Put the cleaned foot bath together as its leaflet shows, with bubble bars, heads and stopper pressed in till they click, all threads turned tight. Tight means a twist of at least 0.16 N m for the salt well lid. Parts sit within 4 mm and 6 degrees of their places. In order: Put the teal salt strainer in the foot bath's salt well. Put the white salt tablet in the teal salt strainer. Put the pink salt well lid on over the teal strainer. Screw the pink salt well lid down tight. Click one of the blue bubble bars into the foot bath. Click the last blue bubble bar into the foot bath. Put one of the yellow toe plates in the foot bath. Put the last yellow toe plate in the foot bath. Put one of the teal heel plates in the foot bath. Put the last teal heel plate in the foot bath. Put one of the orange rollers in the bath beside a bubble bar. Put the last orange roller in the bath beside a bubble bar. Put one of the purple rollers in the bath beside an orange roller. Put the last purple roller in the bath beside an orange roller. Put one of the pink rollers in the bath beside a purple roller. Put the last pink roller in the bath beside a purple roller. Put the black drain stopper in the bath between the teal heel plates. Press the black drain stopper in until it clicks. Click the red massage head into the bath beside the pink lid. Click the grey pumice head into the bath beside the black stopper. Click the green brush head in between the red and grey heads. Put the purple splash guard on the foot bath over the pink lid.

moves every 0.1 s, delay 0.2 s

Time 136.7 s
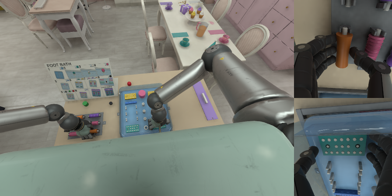C562 R521680297511599502401511488093t500444645i523554647m500554647r477554647e565571331 L407684287500600500487500599022t500520645i523481647m500481647r477480646e359562257

R511462509t500510500i500492500m500492500r500492500 L505477501
R520465519500500501500t500510500i500489500m500490500r500490500 L514473505
R529474529t500508500i500489500m500489500r500489500 L524471510
R536484535499500502500i500489500m500489500r500488500e555474487 L535474515
R538492538499500502500t500505500i500495500m500495500r500495500 L543480517
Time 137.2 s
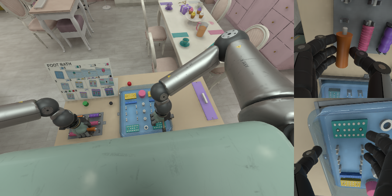C562 R526664302510599503401510488077t500452645i523547647m500547647r477547647e575558333 L410671289500600500487500599022t500520645i523481647m500481647r477480646e359558255

R538499539500500502500t500506500i500495500m500495500r500495500 L547486519
R537502538500500502500t500504500i500496500m500496500r500496500 L547491520
R537503538500500502500t500505500 L547494520e535504553
R537505538500501502500t500505500 L548496519e538502550
R536505538500500502500i500498500m500498500r500498500 L547497519e542502545
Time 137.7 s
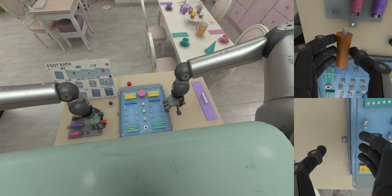C562 R545660323506600501401506488059t500459645i523536647m500536647r477536647e602549322 L432662298500600500487500599022t500520645i523481647m500481647r477480646e368559279

R537505539500500502500t500501500i500499500m500499500r500499500 L548499520
R537505539500500502500t500501500e516506487 L548500520e546500537
R535505537500500502500 L547501519e548493534
R533505534 L546501520e548497528
R531504532501500501500 L547502521e546504522
